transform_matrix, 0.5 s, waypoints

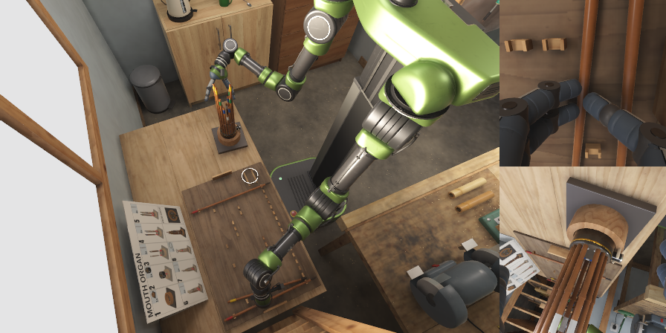R 463 -378 936, 18 66 -73, -90 -18 -39, 126, tips 0 -75 146, 12 74 147, -12 74 147. L 523 516 786, 0 -6 -100, 2 100 -6, 1, tips 0 9 145, 12 -10 147, -12 -10 146. Base. Camera 559 502 1911, -12 -43 -90, -96 28 0
right matrix: 0.389 -0.903 0.179 0.463 -0.731 -0.185 0.657 -0.378 -0.560 -0.387 -0.732 0.936; gripper: 0.126; thumb: 0.000 -0.075 0.146; index: 0.012 0.074 0.147; middle: -0.012 0.074 0.147
left matrix: -1.000 0.016 -0.004 0.523 0.016 0.998 -0.060 0.516 0.003 -0.060 -0.998 0.786; gripper: 0.001; thumb: 0.000 0.009 0.145; index: 0.012 -0.010 0.147; middle: -0.012 -0.010 0.146
base: 0.000 0.000 0.000

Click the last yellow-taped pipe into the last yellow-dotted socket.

right matrix: 0.389 -0.904 0.179 0.464 -0.731 -0.185 0.656 -0.377 -0.560 -0.386 -0.733 0.937
left matrix: -1.000 0.016 -0.006 0.532 0.016 0.999 -0.042 0.515 0.005 -0.042 -0.999 0.802; gripper: 0.011; thumb: 0.000 0.015 0.145; index: 0.012 -0.015 0.147; middle: -0.012 -0.014 0.147
